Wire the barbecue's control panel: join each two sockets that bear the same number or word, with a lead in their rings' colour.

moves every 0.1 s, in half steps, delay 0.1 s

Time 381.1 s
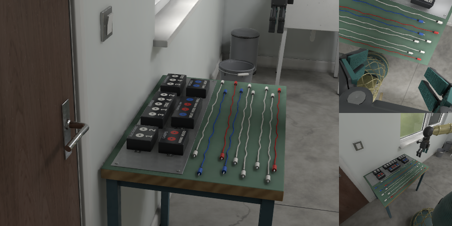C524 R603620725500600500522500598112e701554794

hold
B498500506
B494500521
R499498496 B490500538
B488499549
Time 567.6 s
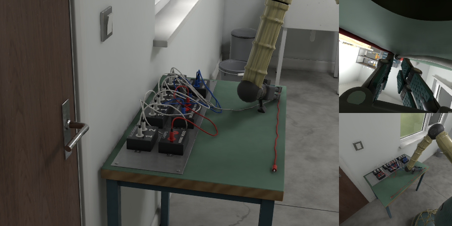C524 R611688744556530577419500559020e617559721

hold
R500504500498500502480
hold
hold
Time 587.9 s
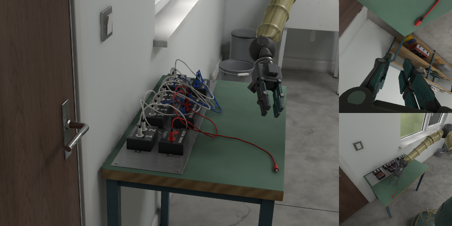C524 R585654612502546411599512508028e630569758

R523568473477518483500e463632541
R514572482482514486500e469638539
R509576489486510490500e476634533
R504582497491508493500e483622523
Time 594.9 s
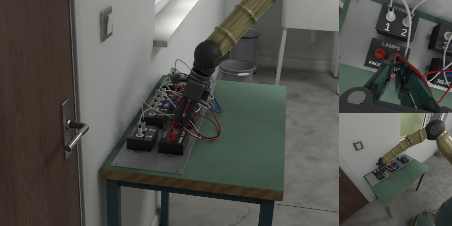C524 R517674641469595506520500598012e621547683

R500516502
R500522502
R500524500
R500522500
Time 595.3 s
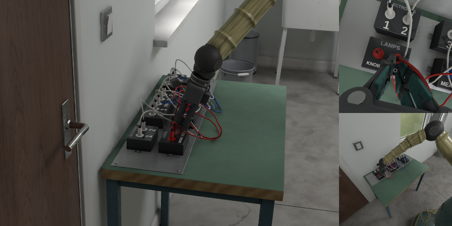C524 R517678642468595505520501598012e619549683

R500524500
R500526500
R500526500
R500522500
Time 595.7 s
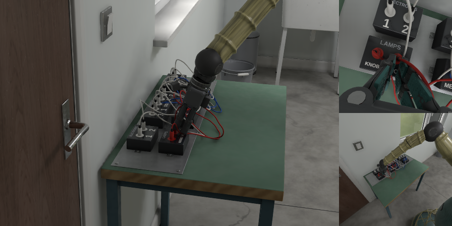C524 R517679642467594505521501598012e619549681

hold
R500518500
R500512500e494508513
R500504500
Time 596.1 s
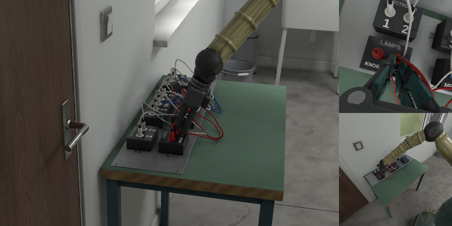C524 R517679642467594506520501598012e619549682

R500498500
hold
R502498500
hold
hold
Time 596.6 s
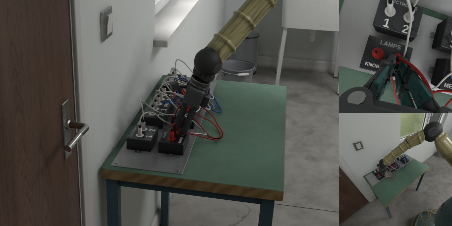C524 R517679642468595505520501598012e619550683

R502498500500500500516
hold
hold
hold
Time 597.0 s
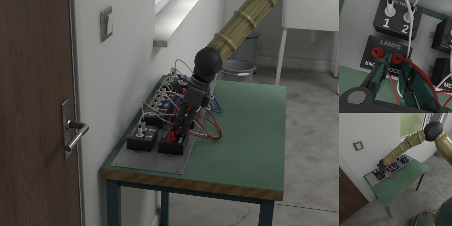C524 R517679642468595505520502598028e619549683

hold
hold
hold
hold
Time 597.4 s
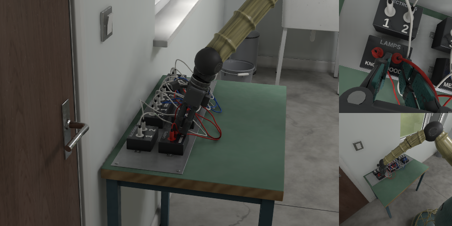C524 R517679642469595505520502598028e619549683

hold
hold
R502480500
R506458497
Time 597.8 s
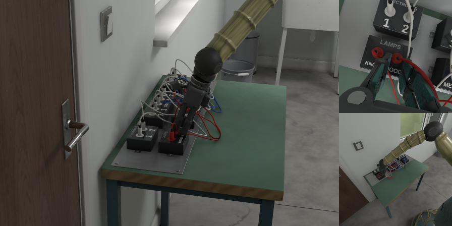C524 R518678642469595505520501598028e619548683

R512426496
R518400496e541450523
R520382497e548444528
R522376495e552444525
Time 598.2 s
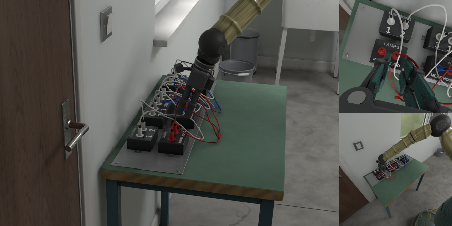C524 R521658641468595505520502598028e628538687

R522374495e552448523
R523376493e551452521
R529382494e553454519
R533396493500500500539e551458515
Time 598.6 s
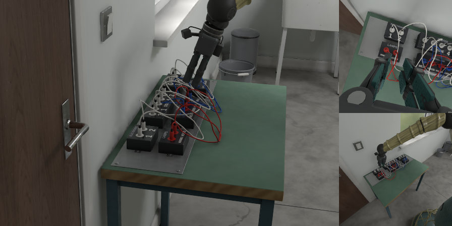C524 R526631640468595505520502598028e640527692

R537426491e544466510
R537456491
R533480493
R531492494
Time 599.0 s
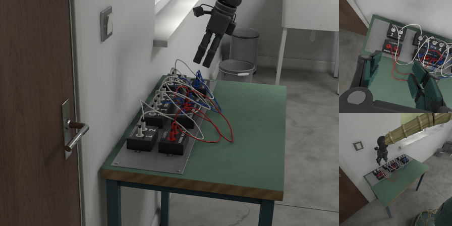C524 R534619638468595505520502598067e648520693

R531500494
R527500494
R520500495
R512500496
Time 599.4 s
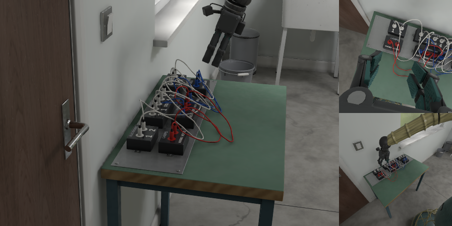C524 R540619637468595505520502598067e652518693

hold
hold
R502500500
hold
hold
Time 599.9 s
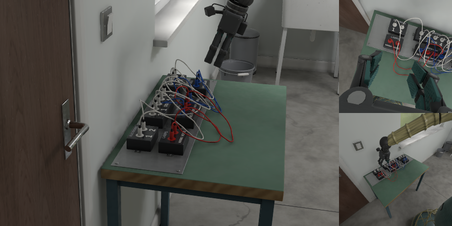C524 R541619637468595505520502598067e653517693

hold
hold
hold
hold
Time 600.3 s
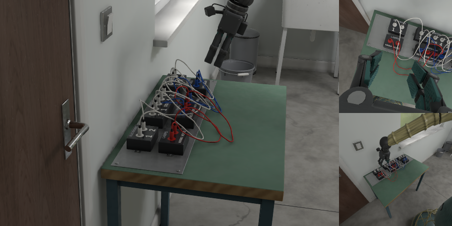C524 R541619637468595505520502598067e653517693

hold
hold
hold
hold
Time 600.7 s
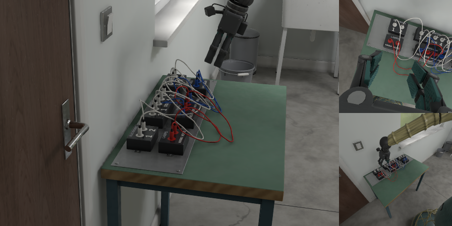C524 R541619637468595505520502598067e653517693

done
